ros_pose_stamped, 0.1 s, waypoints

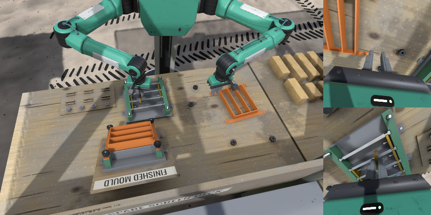R 572 -150 110, 0 0 -100, -12 -99 0, 7. L 557 244 114, 0 0 -100, 29 -96 0, 19. Base. Camera 1189 -58 953, -54 2 -84, 1 100 1
right_pose: {position: {x: 0.5725, y: -0.1502, z: 0.1104}, orientation: {x: 0.998, y: -0.063, z: 0.001, w: 0.002}}
right_gripper: {position: 0.0073}
left_pose: {position: {x: 0.5567, y: 0.2439, z: 0.1143}, orientation: {x: 0.989, y: 0.148, z: -0.001, w: 0.000}}
left_gripper: {position: 0.0187}
base: {forward: 0.0000, left: 0.0000, turn_left: 0.000}

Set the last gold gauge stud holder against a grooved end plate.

right_pose: {position: {x: 0.5906, y: -0.0467, z: 0.1094}, orientation: {x: 0.996, y: 0.090, z: 0.003, w: 0.003}}
right_gripper: {position: 0.0003}
left_pose: {position: {x: 0.5565, y: 0.2445, z: 0.1145}, orientation: {x: 0.989, y: 0.148, z: 0.000, w: 0.000}}
